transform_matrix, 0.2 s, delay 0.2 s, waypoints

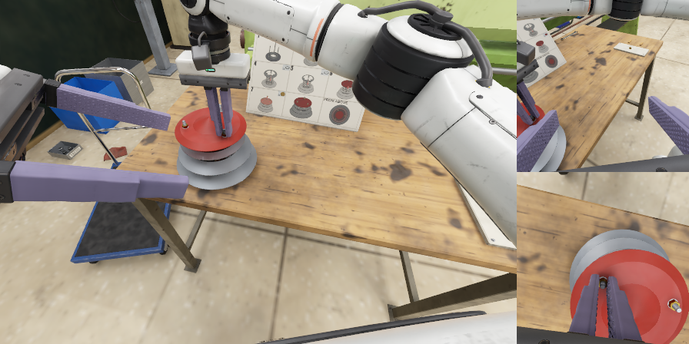R 558 20 157, -1 0 -100, 27 96 0, 12. L 348 79 298, 21 -83 -52, -95 -29 8, 128. Base. Camera 146 -10 474, 64 -8 -76, -13 -99 0
right matrix: -0.964 0.266 -0.006 0.558 0.266 0.964 0.002 0.020 0.006 0.001 -1.000 0.157; gripper: 0.012
left matrix: 0.214 -0.955 0.206 0.348 -0.483 -0.287 -0.827 0.079 0.849 0.078 -0.523 0.298; gripper: 0.128
base: 0.000 0.000 0.000

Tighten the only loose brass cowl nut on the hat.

right matrix: -0.425 0.905 -0.007 0.558 0.905 0.425 -0.002 0.019 0.001 -0.007 -1.000 0.158; gripper: 0.009
left matrix: 0.215 -0.955 0.205 0.348 -0.483 -0.287 -0.827 0.079 0.849 0.079 -0.523 0.298
